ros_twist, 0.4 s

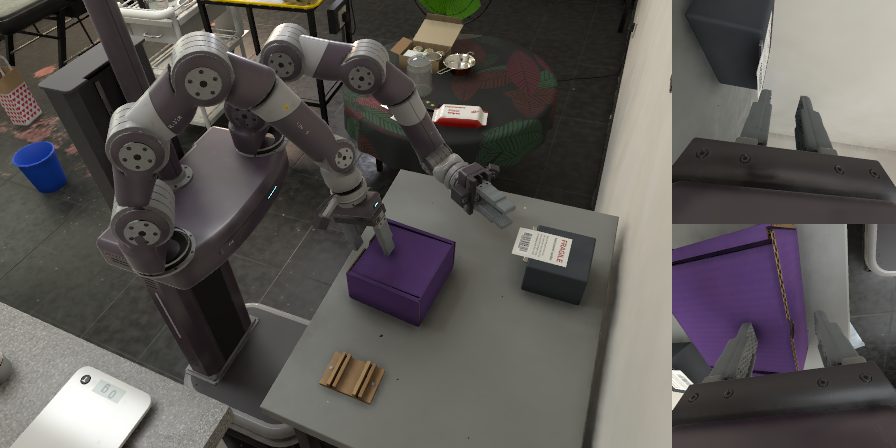R 412 20 79, 29 -2 -96, -95 10 -29, 67. L 643 160 108, 81 -58 0, 1 0 100, 30. Base. Camera 726 -637 868, -36 61 -70, 90 42 -10

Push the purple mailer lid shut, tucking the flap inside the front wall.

right_twist: {linear: {x: 0.009, y: -0.001, z: 0.060}, angular: {x: 0.00, y: 0.00, z: 0.00}}
right_gripper: {position: 0.066}
left_twist: {linear: {x: 0.013, y: 0.007, z: -0.046}, angular: {x: 0.00, y: 0.00, z: -0.03}}
left_gripper: {position: 0.030}
cmd_vel: {linear: {x: 0.000, y: 0.000}, angular: {z: 0.000}}
